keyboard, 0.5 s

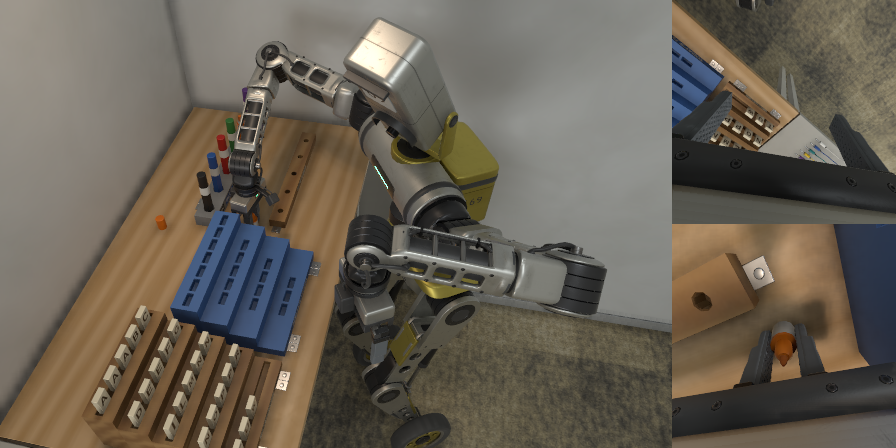R -225 1139 1035, 0 100 0, -36 0 -93, 25. L 45 798 496, 0 100 0, 34 0 -94, 110. Base. Camera 1159, 0 74 67, 100 0 0

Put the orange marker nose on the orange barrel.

R> a7 r20 w10 x25
